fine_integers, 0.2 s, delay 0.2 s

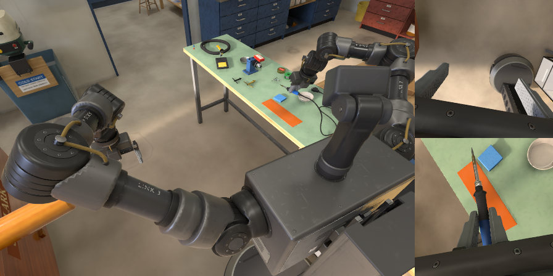R 589 -391 1021, 39 1 -92, -24 -96 -11, 18. L 432 462 1103, 0 0 -100, 0 -100 0, 110. Base. Camera -126 358 1712, 64 -24 -72, -41 -91 -6
58851,-39060,102066,-29921,4078,-5971,1750,43188,46181,110262,-31414,1,3,11000,0,0,0

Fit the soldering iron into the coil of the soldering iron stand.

59140,-38918,106870,-29606,7390,-2545,0,43185,46200,110243,-31419,-1,3,11000,15,1,5
